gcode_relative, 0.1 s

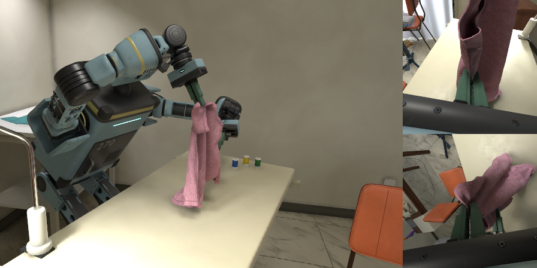R 600 -153 1124, 49 1 -87, -87 0 -49, 4. L 615 -39 958, 18 -87 -46, -98 -15 -11, 2. Base. Camera 1062 -1034 1303, -44 86 -27, 88 47 5

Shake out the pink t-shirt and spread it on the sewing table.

T1 G91 G1 X0.5 Y-1.1 Z1.8 A0.0 B-0.3 C0.1 S0.0
T2 G91 G1 X-2.0 Y8.1 Z11.2 A2.7 B-0.9 C0.1 S0.0
